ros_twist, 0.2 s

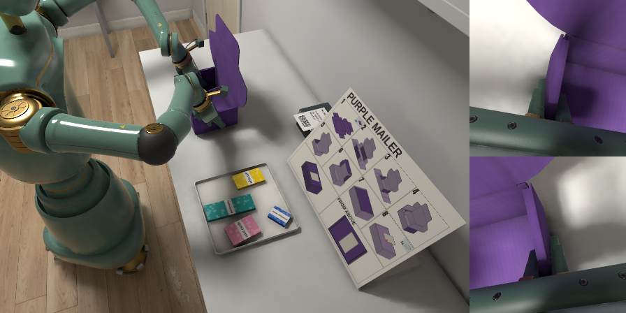R 595 -134 25, 46 3 -89, 4 -100 -1, 10. L 591 97 26, 47 2 -88, 5 -100 0, 9. Base. Camera 393 -888 828, 20 59 -79, 95 -32 0

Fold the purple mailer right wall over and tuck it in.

right_twist: {linear: {x: 0.001, y: 0.002, z: 0.001}, angular: {x: 0.00, y: 0.00, z: 0.00}}
right_gripper: {position: 0.008}
left_twist: {linear: {x: 0.000, y: 0.000, z: 0.000}, angular: {x: 0.00, y: 0.00, z: 0.00}}
left_gripper: {position: 0.000}
cmd_vel: {linear: {x: 0.000, y: 0.000}, angular: {z: 0.00}}
